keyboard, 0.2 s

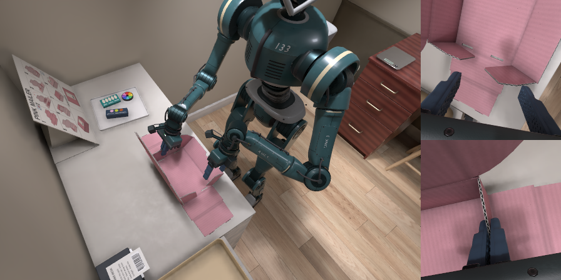R -153 924 589, -33 92 -23, -59 -1 81, 2. L 60 851 459, -29 93 -22, 72 36 59, 78. Base. Camera 977, 4 81 58, 100 -5 0

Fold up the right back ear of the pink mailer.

R> x2 L> d2 s1 k1 e1
